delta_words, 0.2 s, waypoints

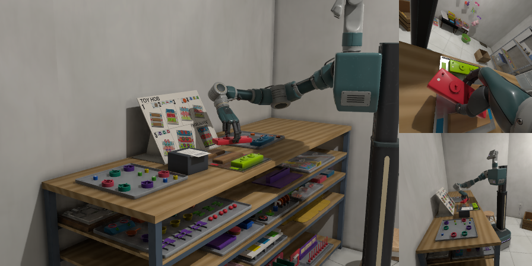R 142 401 1884, 1 100 0, 43 -1 -90, 52, tips 16 12 124, 23 79 125, 6 79 125, -10 42 56, -22 42 51. Base. Camera 484, 0 20 98, 100 0 0

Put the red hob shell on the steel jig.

R left 10 down 2 near 33 ccw 17 close 15t502523496i499489498m499488497r500500500l500500500 B500500500
